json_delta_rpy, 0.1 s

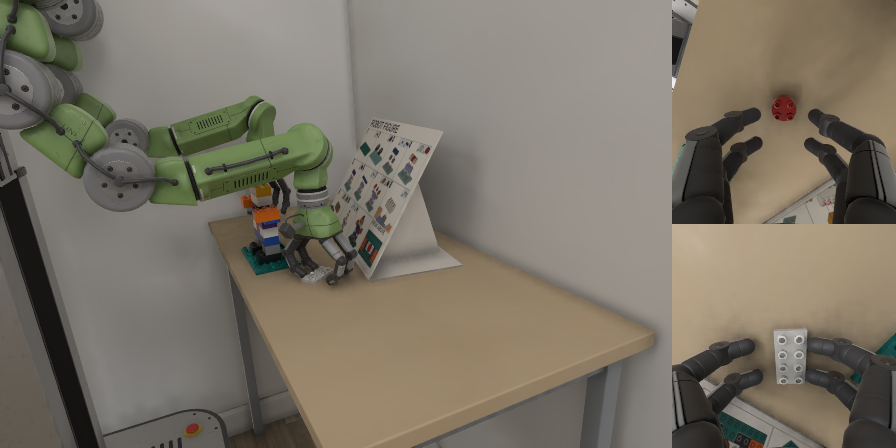R 447 -192 -1, 1 -1 -100, -54 84 -1, 49, tips 18 -35 132, 18 30 131, -18 30 131, -18 -31 131. L 440 174 47, 0 0 -100, 85 53 0, 50, tips 19 33 146, 18 -33 147, -18 -33 146, -18 32 146. Base. Camera 199 -948 363, 34 89 -31, 92 -38 -8

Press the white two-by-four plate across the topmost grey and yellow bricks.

{"right": {"grip": 0.32, "thumb": {"thumb_x": 0.0, "thumb_y": 1.1, "thumb_z": 0.4}, "index": {"index_x": 0.0, "index_y": -2.8, "index_z": 0.5}, "middle": {"middle_x": 0.0, "middle_y": -3.0, "middle_z": 0.5}, "ring": {"ring_x": 0.0, "ring_y": 1.5, "ring_z": 0.6}}}
